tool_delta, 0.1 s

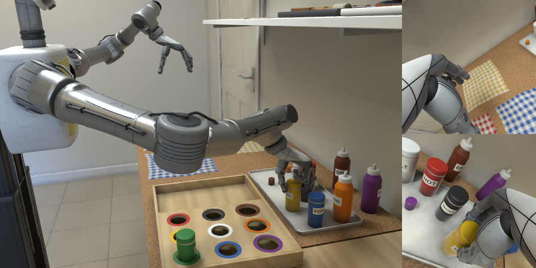R 257 488 929, 0 100 0, 100 0 9, 36, tips 14 23 134, 25 76 136, 6 74 135, -11 44 64. L -114 195 1426, 0 100 0, -97 0 -26, 104, tips 9 10 133, 25 -112 135, 6 -113 135, -11 -113 131. Base. Camera 568, -1 32 95, 100 4 0

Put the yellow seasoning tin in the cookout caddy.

R500500497500500500485t501523495i499488497m500489496r500501497 L500500500500500500500 B500500500
